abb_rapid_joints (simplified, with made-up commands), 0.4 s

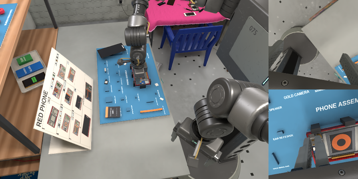R joints 93 37 -118 113 -65 -8 -12, 455 -268 57, 0 0 -100, -8 -100 0, 8. L joints 123 27 -117 133 -62 15 -132, 402 190 245, 0 0 -100, 59 -81 0, 110. Torso joints 759. Base. Camera 623 349 836, -14 -58 -80, -97 23 0
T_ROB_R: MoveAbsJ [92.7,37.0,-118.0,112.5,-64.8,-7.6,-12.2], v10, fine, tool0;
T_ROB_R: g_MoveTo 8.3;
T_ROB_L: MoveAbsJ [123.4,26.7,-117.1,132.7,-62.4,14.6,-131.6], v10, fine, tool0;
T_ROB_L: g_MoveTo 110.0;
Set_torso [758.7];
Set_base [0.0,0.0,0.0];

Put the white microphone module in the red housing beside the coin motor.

T_ROB_R: MoveAbsJ [92.4,37.0,-118.0,112.1,-64.4,-7.7,-12.8], v10, fine, tool0;
T_ROB_R: g_MoveTo 5.8;
